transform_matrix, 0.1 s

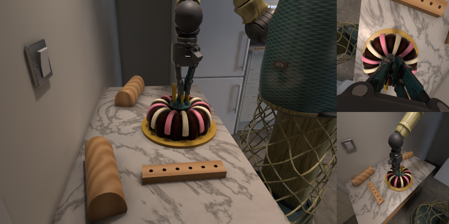R 605 -71 184, 1 -1 -100, 92 -39 1, 9. Base. Camera 1012 528 462, -45 -77 -46, -87 49 2
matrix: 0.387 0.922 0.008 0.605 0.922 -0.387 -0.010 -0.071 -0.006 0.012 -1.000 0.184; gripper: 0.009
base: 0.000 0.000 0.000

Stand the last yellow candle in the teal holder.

matrix: 0.387 0.922 0.010 0.605 0.922 -0.387 -0.010 -0.071 -0.005 0.013 -1.000 0.179; gripper: 0.008
